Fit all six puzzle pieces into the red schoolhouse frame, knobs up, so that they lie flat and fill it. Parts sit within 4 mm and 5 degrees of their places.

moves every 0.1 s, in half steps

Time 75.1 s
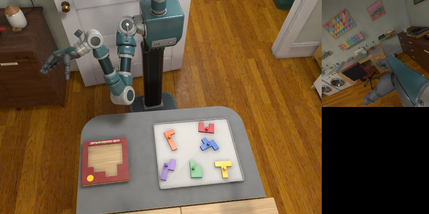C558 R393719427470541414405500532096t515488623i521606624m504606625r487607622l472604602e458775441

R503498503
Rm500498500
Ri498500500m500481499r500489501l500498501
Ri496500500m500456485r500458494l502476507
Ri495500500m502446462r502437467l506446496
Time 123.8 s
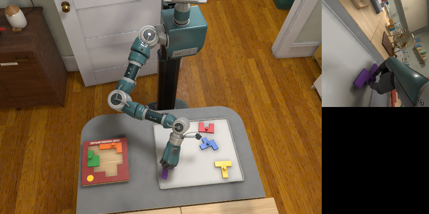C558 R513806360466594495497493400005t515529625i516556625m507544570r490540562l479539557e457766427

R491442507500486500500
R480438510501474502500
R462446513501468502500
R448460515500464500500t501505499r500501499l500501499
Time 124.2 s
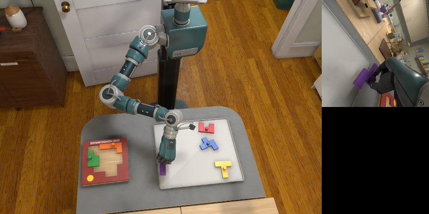C558 R508794362466593488516493402005t515529625i516556625m507544569r490540562l479540556e448760428

R440474517502462499500
R438482517502462499500
R438490517500464500500
R440494517500464500500
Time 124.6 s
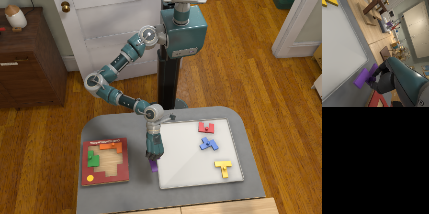C558 R494791365471593479542493410005t515530625i516556625m507544569r490541561l478540555e430753440

R442496516502462499500
R442498514502462499500
R442500516502462499500
R442502516501462498500
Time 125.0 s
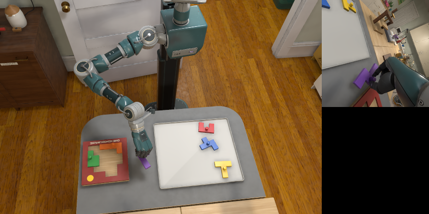C558 R482790367477594473566494425005t515530625i516556625m507544569r490541561l478540555e418745453

R444500516501462498500
R444500516502464499500
R446500515500462500500
R444500514499462498500
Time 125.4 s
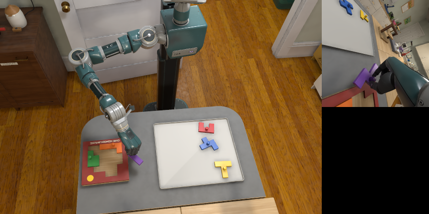C558 R470790369486593467583493445005t515530625i516556626m507544569r490541561l478540555e412738464

R444498514499462498500
R444498516502462499500
R446498515502460499500
R446498513499460498500
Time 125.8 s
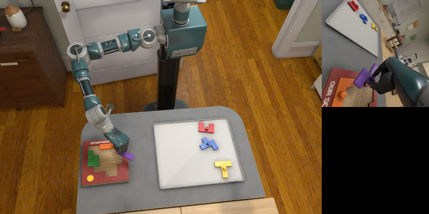C558 R458790371494594465594494466005t515530625i516556626m507544569r490541561l478540555e409734469

R444498514499462498500
R440498515500462500500
R438498515499462498500
R437500514499462498500
